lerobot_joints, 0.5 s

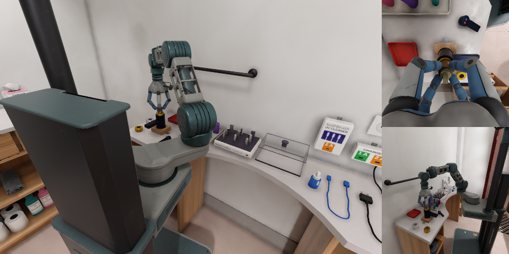R joints 35 -85 34 74 0 71 -74, 490 262 963, 0 0 -100, -56 83 0, 30, tips 0 -24 157, 24 0 157, 0 25 157, -25 0 157. Torso joints 573. Base. Camera -326 -308 1351, 81 36 -47, 41 -91 1
{"j1.pos": 35.0, "j2.pos": -85.5, "j3.pos": 34.5, "j4.pos": 73.7, "j5.pos": -0.2, "j6.pos": 71.5, "j7.pos": -73.5, "grip.pos": 19, "thumb_x.pos": 0.0, "thumb_y.pos": -23.6, "thumb_z.pos": 157.3, "index_x.pos": 24.4, "index_y.pos": 0.0, "index_z.pos": 157.2, "middle_x.pos": 0.0, "middle_y.pos": 25.1, "middle_z.pos": 157.4, "ring_x.pos": -24.7, "ring_y.pos": 0.0, "ring_z.pos": 156.7, "t1.pos": 572.9, "forward.pos": 0.0, "left.pos": 0.0, "turn_left.pos": 0.0}

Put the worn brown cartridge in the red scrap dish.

{"j1.pos": 39.1, "j2.pos": -85.4, "j3.pos": 29.7, "j4.pos": 74.5, "j5.pos": 0.7, "j6.pos": 64.5, "j7.pos": -68.4, "grip.pos": 9, "thumb_x.pos": 0.0, "thumb_y.pos": -10.6, "thumb_z.pos": 151.3, "index_x.pos": 6.3, "index_y.pos": 0.0, "index_z.pos": 148.2, "middle_x.pos": 0.0, "middle_y.pos": 5.0, "middle_z.pos": 147.3, "ring_x.pos": -8.7, "ring_y.pos": 0.0, "ring_z.pos": 148.7, "t1.pos": 572.8, "forward.pos": 0.0, "left.pos": 0.0, "turn_left.pos": 0.0}
